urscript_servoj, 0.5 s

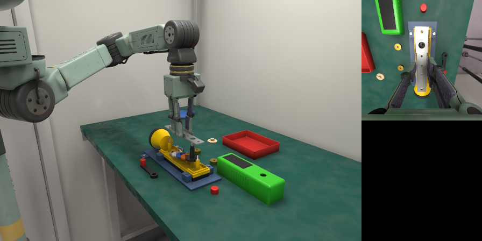R joints -16 106 75 117 69 95 4, 509 -293 125, 0 0 -100, -95 31 0, 25. Torso joints 601. Base. Camera -29 -739 376, 73 61 -31, 64 -77 -2
servoj([-0.2774, 1.8456, 1.3141, 2.0487, 1.2115, 1.6628, 0.0621])
rq_move(202)
set_torso([0.601])
set_base([0.000, 0.000, 0.0000])

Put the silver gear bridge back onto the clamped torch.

servoj([-0.2808, 1.8246, 1.3443, 2.0724, 1.2370, 1.6399, 0.0526])
rq_move(222)
